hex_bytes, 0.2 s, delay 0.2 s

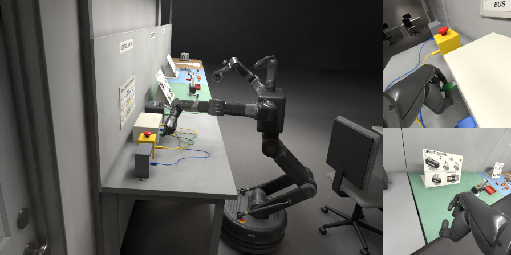R 232 467 2270, -25 95 -17, -69 -5 72, 15, tips 17 26 107, 17 68 108, 7 43 74, -10 40 66, -21 39 59. L -130 690 1610, -33 94 -4, 2 5 100, 5, tips 18 -33 106, 18 -59 108, 7 -45 63, -10 -43 56, -22 -42 51. Base. Camera 1590, 3 36 93, 100 -7 0

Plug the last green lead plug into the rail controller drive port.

800800800800800800D888008008008008008008008008008008008008008008008078047FB800800800FEA800800800800800800800800800800800800800800800800800800
